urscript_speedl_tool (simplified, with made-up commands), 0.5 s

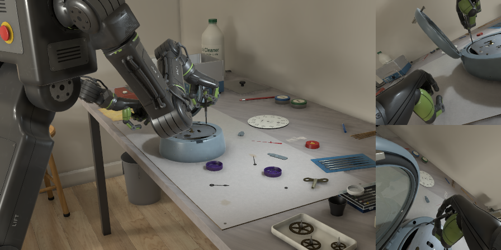R 42 436 1403, 7 100 0, 95 -7 31, 0, tips 18 36 106, 20 54 108, 7 45 62, -10 43 55, -22 42 50. L -172 529 1508, 37 93 -1, -79 31 -53, 3, tips 17 -34 107, 18 -60 107, 6 -43 74, -10 -40 66, -21 -39 59. Base. Camera 554, -1 33 94, 100 4 0

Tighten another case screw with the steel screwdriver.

right: speedl(in_tool([0.005, -0.001, -0.010, -0.04, -0.06, -0.06]), a=5)
right: rq_move(255)
right: set_thumb([0.000, 0.000, -0.002])
right: set_index([0.001, -0.002, -0.002])
right: set_middle([0.000, 0.000, 0.000])
right: set_ring([0.000, 0.000, 0.000])
right: set_little([0.000, 0.000, 0.000])
left: speedl(in_tool([0.001, 0.000, 0.000, 0.00, 0.00, 0.00]), a=5)
left: rq_move(247)
left: set_thumb([0.000, 0.000, 0.000])
left: set_index([0.000, 0.000, 0.000])
left: set_middle([0.000, 0.000, 0.000])
left: set_ring([0.000, 0.000, 0.000])
left: set_little([0.000, 0.000, 0.000])
set_base([0.000, 0.000, 0.000])
